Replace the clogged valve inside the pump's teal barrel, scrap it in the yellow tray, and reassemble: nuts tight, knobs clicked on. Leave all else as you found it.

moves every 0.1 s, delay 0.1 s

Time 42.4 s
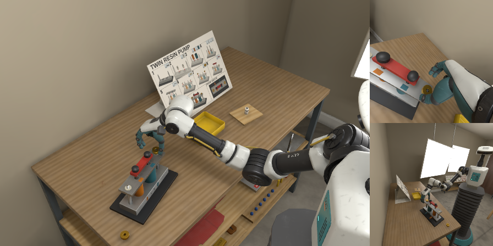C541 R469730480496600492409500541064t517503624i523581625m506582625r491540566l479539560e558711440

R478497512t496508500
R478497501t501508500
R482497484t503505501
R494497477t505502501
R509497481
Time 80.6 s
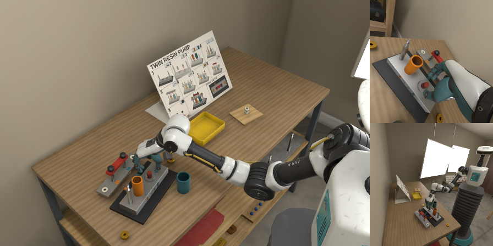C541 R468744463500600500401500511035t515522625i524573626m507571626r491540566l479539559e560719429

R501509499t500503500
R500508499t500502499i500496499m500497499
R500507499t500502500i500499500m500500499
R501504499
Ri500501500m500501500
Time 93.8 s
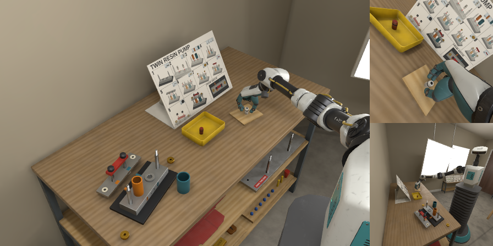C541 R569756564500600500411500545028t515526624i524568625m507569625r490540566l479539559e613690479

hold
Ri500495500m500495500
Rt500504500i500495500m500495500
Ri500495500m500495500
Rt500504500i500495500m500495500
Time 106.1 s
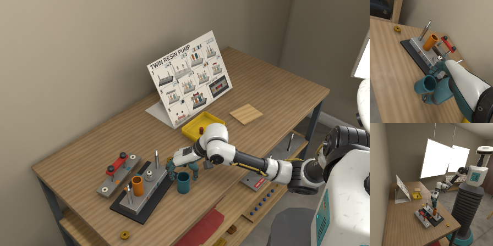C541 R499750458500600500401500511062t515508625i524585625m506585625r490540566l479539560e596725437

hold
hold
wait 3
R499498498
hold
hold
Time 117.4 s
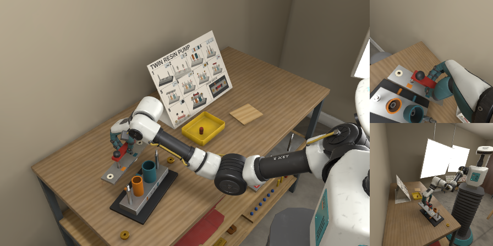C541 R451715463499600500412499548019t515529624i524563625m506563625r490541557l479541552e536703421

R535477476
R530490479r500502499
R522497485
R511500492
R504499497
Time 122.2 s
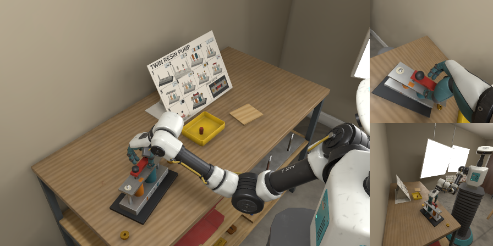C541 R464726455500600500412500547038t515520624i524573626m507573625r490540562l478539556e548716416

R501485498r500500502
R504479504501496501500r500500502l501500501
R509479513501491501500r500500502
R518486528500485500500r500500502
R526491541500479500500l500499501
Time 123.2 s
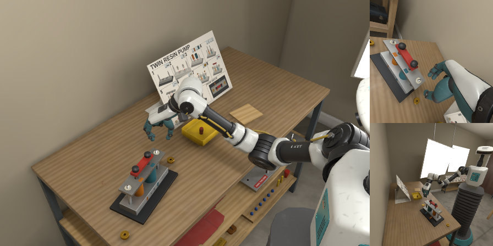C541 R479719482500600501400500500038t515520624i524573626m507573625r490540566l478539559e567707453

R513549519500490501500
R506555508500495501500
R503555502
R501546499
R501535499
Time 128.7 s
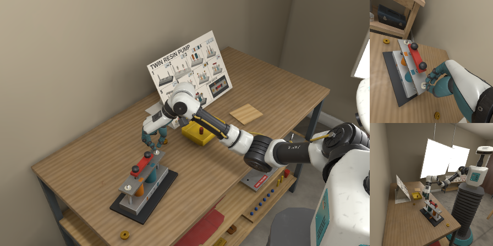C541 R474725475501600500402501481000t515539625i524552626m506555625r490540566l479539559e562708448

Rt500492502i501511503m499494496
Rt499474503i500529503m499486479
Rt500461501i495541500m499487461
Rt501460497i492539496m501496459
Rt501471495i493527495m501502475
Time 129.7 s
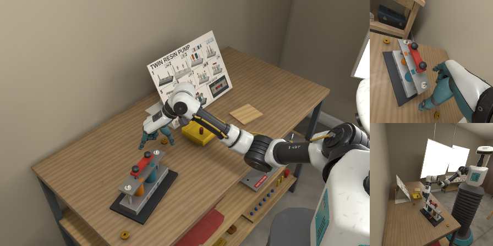C541 R474725476501600500402501481071t515488623i515604624m506543575r490540566l479539559e562708449

R502505510502501500500t500518501i500488501
R504513522504502501500i500486501
R506522537505504501500t500512500i500489500
R508530548507505501500t500514500i500488500
R508533554508505501500t500508501i500489500
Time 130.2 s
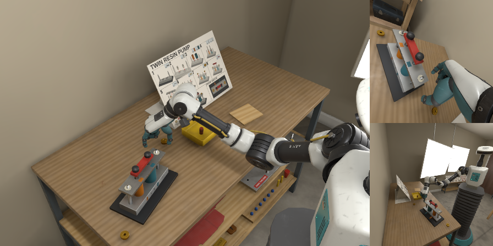C541 R475731484500600504401501484045t516507624i515589626m506543574r490540566l479539559e564707451

R508534555509505502500t500505500i500491500
R508532554508505502500t500502500
R507530549508505501500
R506523539507504501500t500498500
R504515525505503501500t500503499i500494499m500500499r500500499
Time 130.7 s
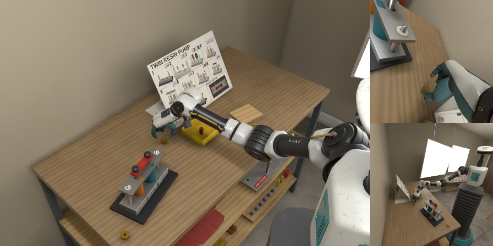C541 R479750515499598517400500494028t515517624i515576626m506543574r490540566l479539559e559700455

R503505512t499500500i500499500m501500500r500499500
Rt500505500i500496500m500500499r500500499
R501497499501500500500t500501500i500502500m500500501r500500501
hold
hold
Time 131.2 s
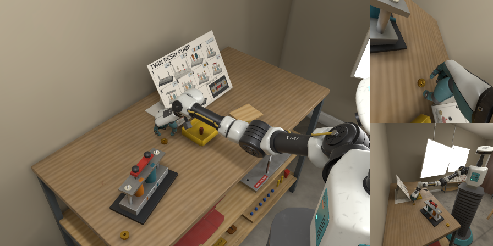C541 R479753520499598521400500495024t515519624i515573625m506543574r490540566l479539559e558698455

R500500497508500500500
R499502494519500500500
R499505491527500501500
R499505491531500502500
R499506493531500501500
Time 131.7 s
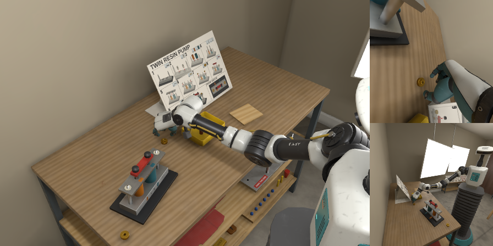C541 R479754519498589546400500495026t515519624i515575625m506543575r490540567l479540559e565710448

R499507493530500501500
R498507494526500501500
R499511495517500501500
R500513497509500500500
R501514499504500500500
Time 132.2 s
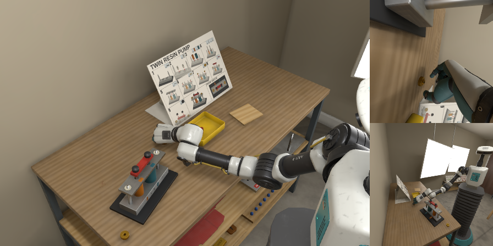C541 R478758518497563578400500496026t515519624i515575625m506543575r490540567l479540559e568718438

R500511499
hold
hold
hold
hold
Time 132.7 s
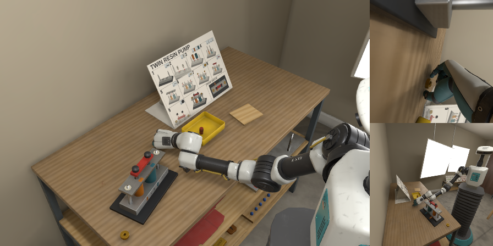C541 R478762518497561579400500496026t515518624i515575625m506543575r490540567l479540559e567718437

hold
hold
R502498499
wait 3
Rt500504500i500496500
hold
Rt500504500i500496500
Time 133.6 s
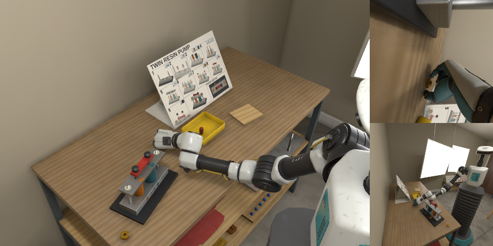C541 R478762518497561579400500496022t515521624i516572625m506543575r490540567l479540559e567719437

Rt500503500i500496500
Rt500503500i500496500
Rt500503500i500496500
Rt500503500i500496500
Rt499504500i499500500
Rt500502500i500498500r500500499
Rt500506499i500493498m500500498r500500498l500500499
Rt501509498i502488497m500500497r500500497l500500497
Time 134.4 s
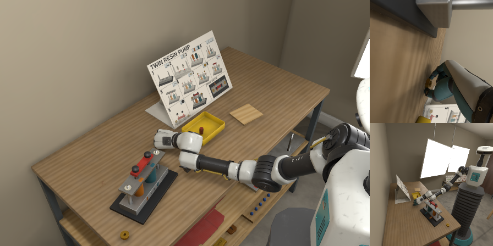C541 R478762518497561579400500496015t515526624i515568626m506543575r490540566l479540559e567719437

Rt501510498m500500497r500500497
R501496499t501511497i501489497m500500497r500500497l501500497
R501490499m500500497r500500497
R502484499497500500500m500500497r500500497l500500498
R505480496491501500500m500500497r500500497l500500498
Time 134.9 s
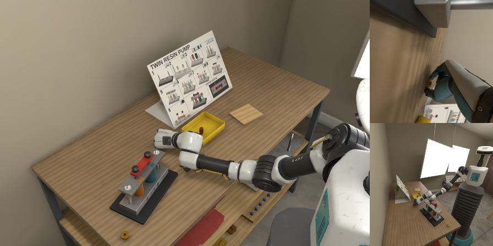C541 R478761518497562579400500496014t515526624i515566625m507544570r490540561l479540555e568719438

R508481493484503500500
R511486491478504500500m500500497r500501497l500501498
R512492490475504500500
R513493490474504500500m500500497l500501498
R513494489474504501500
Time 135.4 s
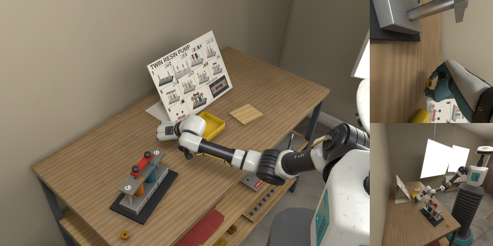C541 R483756514500584554400500501014t515526624i515566625m507544565r490541557l479541552e573716445

R513494490474504501500m500501498r500501499l500501499
R514495490474504501500
R514495491474504502500
R514497491474505503500r499502499
R515498491474505503500
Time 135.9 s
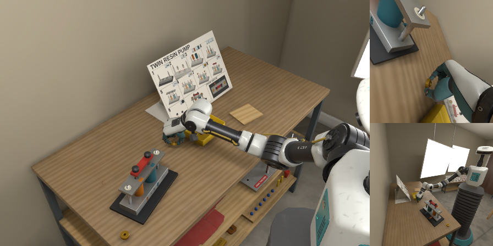C541 R489755508501599512400500508014t515526624i515566625m507545563r490542556l478542551e578709456

R515499491474505503500
R514499491474504504500
R514500491474504504500
R514501491474504505500
R514503490475504505500
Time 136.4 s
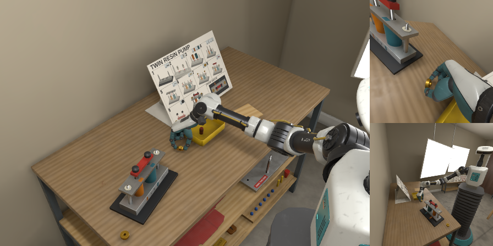C541 R496755502495594467401500516014t515526624i515566625m507545563r490543556l478542551e583702463

R514506490477504505500
R511509492481504504500
R507511495489502502500
R502509496
R501504497
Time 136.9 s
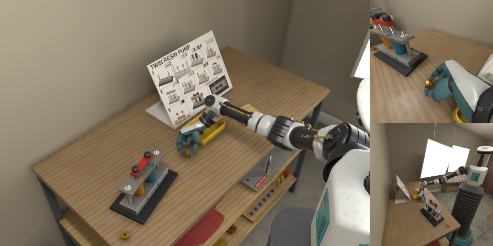C541 R501760498487579440402500521014t515526624i515566625m507545563r490543556l478542551e580700464

R501500498500500500500
hold
hold
Rt500510498i502491498
Rt500504499i501496499
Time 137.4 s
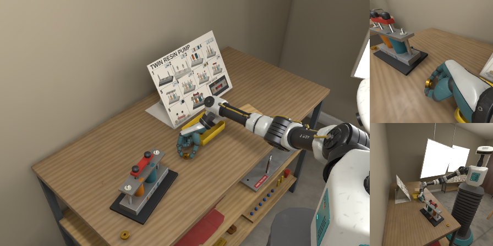C541 R501761498487579440402500521014t515526624i515566625m507545563r490543556l478542551e579700464

Rt500499500i500501500
Rt500497500i499503500
Rt500495500i499504500
Rt500493500i500507500m500499504r500499504l500499503
Rt500495500m500500506
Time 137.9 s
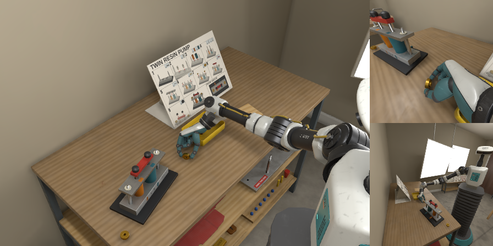C541 R501761498487579440402500521020t515522624i515570625m507545563r490543556l478542551e579700464

Rt500498500m500500506r500498507l501498506
Rm500500506r500500504l500499503
R501490498m500499505r500501503l500500503
R501482498502500500500i500501500r500500502l500500502
R501479498508500498500
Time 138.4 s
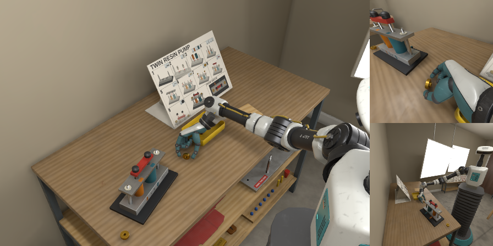C541 R501759498487579440402500521025t515519624i515575625m507543573r490542563l478540557e582700464

R501481496515500496500m500500501
R500484494521500495500r500499501l501500501
R499486492526500494500
R498488491529500494500r500499501
R498488491531500493500l500499501
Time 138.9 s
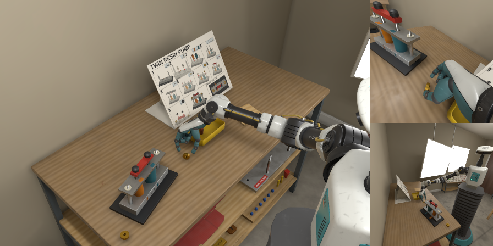C541 R501753497493593464402501521026t515519624i515575625m507543574r490541565l479540559e594702465

R498490491532500493500r500500501
R498491492530500493500
R498492494526500494500
R499495497515500496500
hold
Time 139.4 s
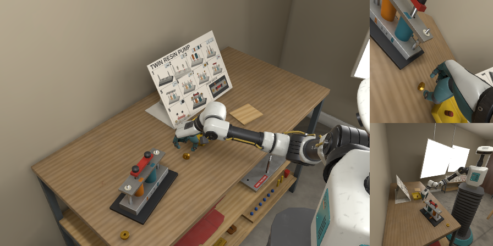C541 R500748495504598518402500522026t515519624i515575625m507543574r490540566l478539560e595714454

R501499500
hold
R501499499501500500500
R500500497508500498500
R500503495518499496500
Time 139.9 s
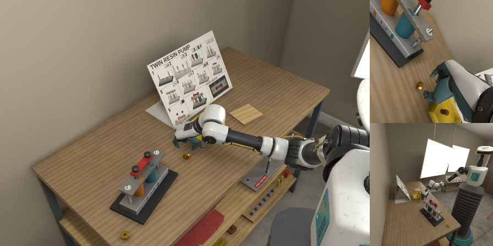C541 R501748496505598521402500522026t515519624i515575625m507543574r490540566l478539560e595715452

R500505494527499494500
R500507494530499493500
R500507495531500493500
R501508495532499493500
R501510495526499494500
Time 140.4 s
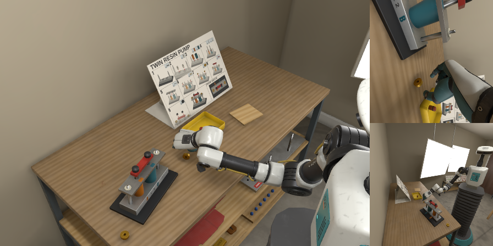C541 R501751495513577563402500521026t515519624i515575625m507543574r490540566l478539560e590728430

R500513496516499496500
R500514499507500499500
R501515500503500500500
R501515500
R500513499
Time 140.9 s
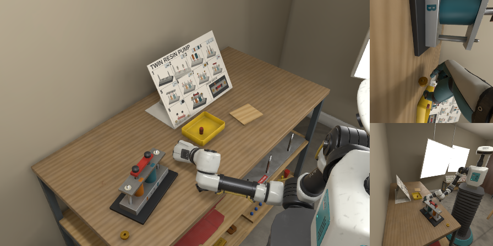C541 R501757495515561578402500520026t515519624i515575625m507543574r490540566l478539560e590730424

R500509498
hold
hold
R500498500
hold
Rt500504500i500496500
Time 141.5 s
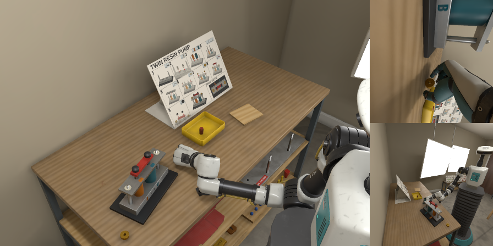C541 R501761495515561578402500519026t515519624i515575625m507543574r490540566l478539560e590730423

hold
Rt500504500i500496500
Rt500503500i500496500
Rt500503500i500496500
Rt500503500i500496500
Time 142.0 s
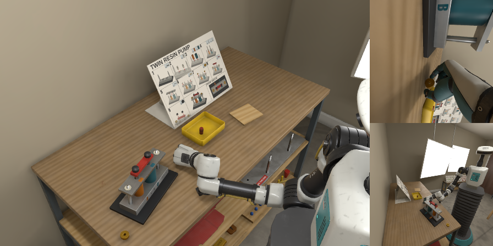C541 R501761495515561578402500519017t515524624i515569625m507543574r490540566l478539560e590730423

Rt500503500i500496500
Rt500503500i500496500
Rt500499500i500499500
Rt500504499i501496499m500500499r500500499l501501499
Rt500509498i501491498m500500497r500500497l501500497
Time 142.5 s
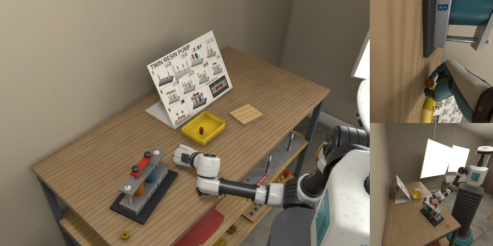C541 R501761495515561578402500519015t515525624i515567625m507543574r490540566l479539560e590730423

Rt501511497i502490497l501500497
R500497499m500500497r500500497l501500497
R500491499t501511498i501489498m500500497r500500497l501500497
R500485499498500500500m500500497
R500482501492500501500i501489497m500500497r500500497l500500498
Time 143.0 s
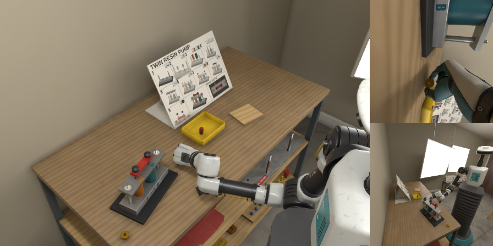C541 R501759495515562577402500519013t515527624i515566626m507543569r490540561l479539555e590730424

R500484501486500503500m500500497l500500498
R500488502480500505500m500500497r500501497l500500498
R501494502476500505500
R501496503475500505500m500501497r500501498l500501499
R501497503475501505500
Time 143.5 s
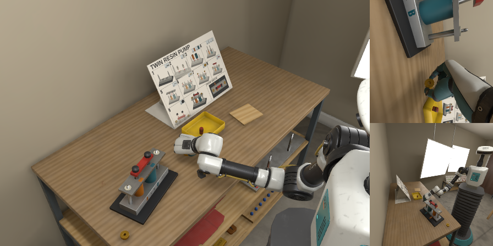C541 R501755496510585551402500519013t515526624i516566625m507544565r490541558l479539553e592725437

R500497503474501506500
R500498503474500506500m500501499r500501499l500501499
R501498503474500506500
R501498504475500506500
R501498504475500506500r499501499l500501499
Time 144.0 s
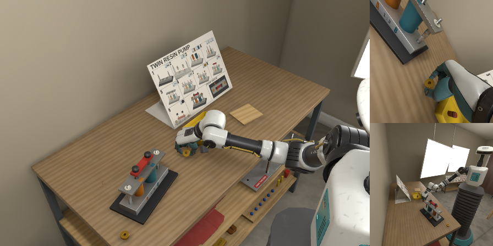C541 R501756496503599513402500520014t515526624i516566625m507545563r490542557l478541551e596716452

R501499504474500506500
R501500504474501505500
R501500504475501506500
R501500503475501506500
R501501503475500506500
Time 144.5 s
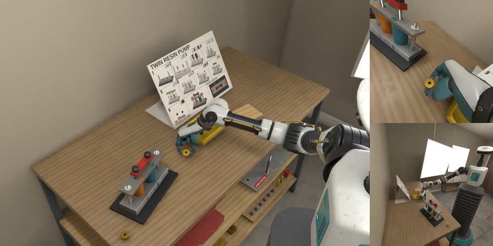C541 R501757497493594465402500521014t515526624i516566625m507545563r490542556l478542551e593704463

R501504503477500505500
R501508502480500505500
R500510500487501503500
R500510498
R501506497499500500500
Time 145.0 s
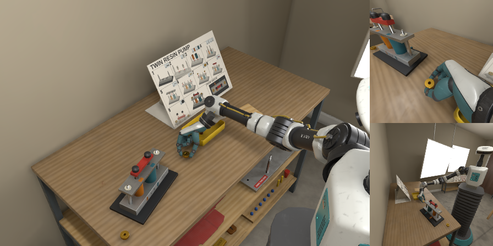C541 R500761498487579440402500522014t515526624i516566625m507545563r490542556l478542551e580700463

R502501498
hold
Rt502512497i501490498r500501500
hold
Rt501507499i500494499
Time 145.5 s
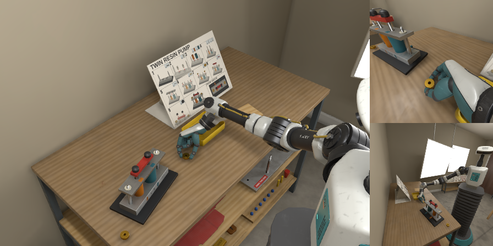C541 R501762498487579440402500521014t516527624i515566625m507545563r490543556l478542551e578700463

Rt500501500i501498499r500499500
Rt500498500i501501499
Rt500496500i501503500
Rt500492500i500507500m500499502r500500501l500499501
Ri499507500m500499505r500499502l500499503
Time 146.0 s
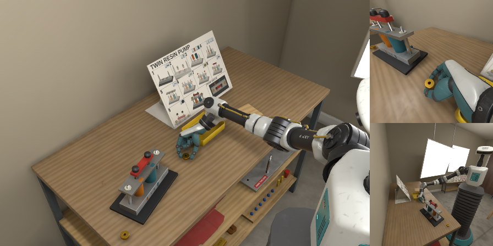C541 R501762498487579440402500521021t516522625i516570625m507545563r490542556l478541551e579700463

Rt499496500m500499506r500499506l501497504
Rm499500506r500499505l501499505
R501494498502499500500m499500506
R500485498505497499500m500500505r500500502l500500502
R500477497510494498500r500500502l500500502
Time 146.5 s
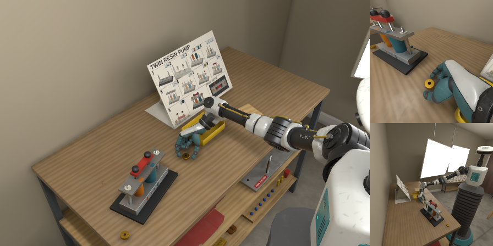C541 R501760498489581442402500520027t515518625i515575625m506544573r490541562l478540556e580701464

R499476494519488498500r500500502
R499480493526484497500r500500502l501500502
R499482492530482498500r500500502
R499483493529482500500
R500485494527483502500r500499501l500500501
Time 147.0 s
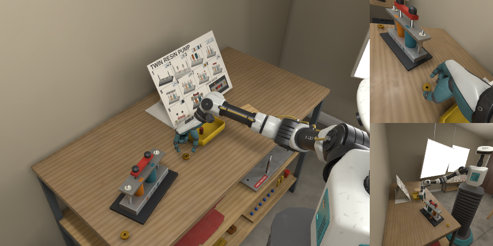C541 R500751497501598480400500493027t515518625i515575625m507544574r490541565l479539559e589702464

R500488495522487502500
R501493496512493501500
hold
R500499499500499500500
hold
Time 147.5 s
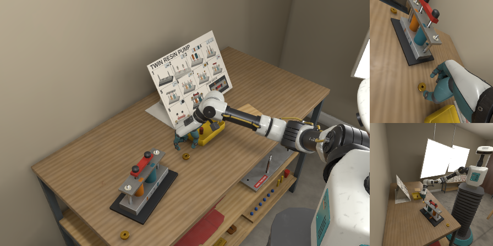C541 R500748497500600500402500481027t515518625i515575625m507544574r490540566l479539560e593703464

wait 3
Ri500501501m500500501
Rt500495501i501507502m499500509
Rt500485501i504518501m498505528
Rt500476500i507522500m499538546
Rt501476497i506522497m496560539
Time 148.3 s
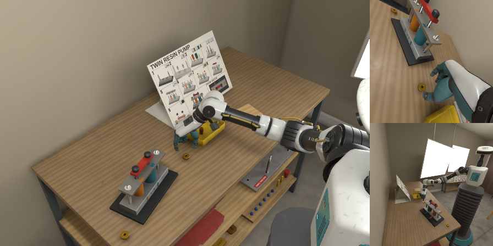C541 R500749496500600500402500481044t515508626i517589627m506545595r490540566l479539560e592703463

Ri505513497m500549520
Rt500493498m504529503
hold
Rt500499500
hold
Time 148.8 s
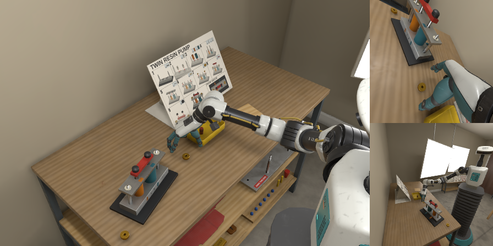C541 R500749496500600500402500481096t515488623i523603625m506606625r490540566l479539560e592703463

R501500499t500514502i500493500m500492500
R501505499t500517502i500490500m500488500
R501511499500501501500t500515501i500490500m500488500
R501512499t500511500i500490500m500488500
R501509499t500511500i500489500m500488500
